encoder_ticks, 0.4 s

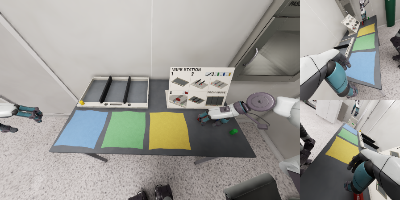R joints 100 108 -109 129 108 -38 -60, 349 -431 81, 0 1 -100, 48 88 0, 42, tips 21 27 153, 33 90 155, 9 89 154. L joints 55 91 -43 104 123 -62 -68, 542 506 194, 1 -1 -100, -35 94 -1, 74, tips 21 -10 153, 30 -105 154, 6 -105 155. Torso joints 486. Base. Head -15 52. Camera 185 -19 644, 60 -16 -78, -26 -97 0
3183,3277,808,3518,3281,1610,1367,42,21,27,153,33,90,155,9,89,154,2676,3083,1558,3231,3449,1347,1276,74,21,-10,153,30,-105,154,6,-105,155,486,0,0,2048,1878,2635

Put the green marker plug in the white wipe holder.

3217,3372,797,3439,3391,1507,1186,42,21,27,153,34,90,154,9,89,154,2677,3081,1558,3230,3447,1345,1278,75,21,-10,153,30,-105,154,6,-106,154,486,0,0,2048,1879,2635
